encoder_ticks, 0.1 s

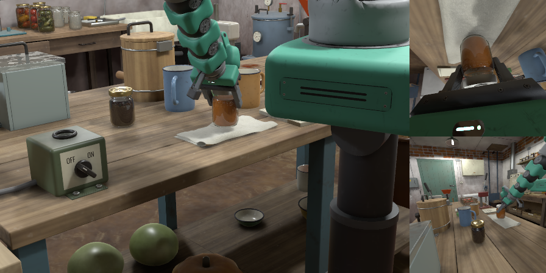R joints 23 18 -37 31 -33 -1 153, 445 -244 80, 11 -61 -79, 99 17 0, 66. Torso joints 498. Camera -263 912 432, 53 -79 -31, -84 -55 -3
2313,2256,1631,2402,1673,2040,3789,66,498

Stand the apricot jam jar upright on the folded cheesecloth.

2297,2254,1632,2409,1733,2034,3736,50,485
